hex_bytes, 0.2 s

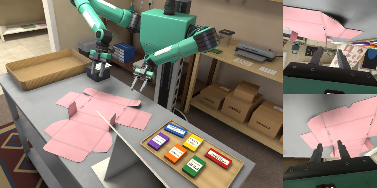R -216 563 1052, -17 91 -37, 90 0 -43, 44. L 12 610 980, -37 48 -79, 90 -1 -43, 43. Base. Camera 1528, 3 55 84, 100 -6 0

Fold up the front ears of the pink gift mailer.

81576D8607A48997EB93680685881F84B9737B9920800800800
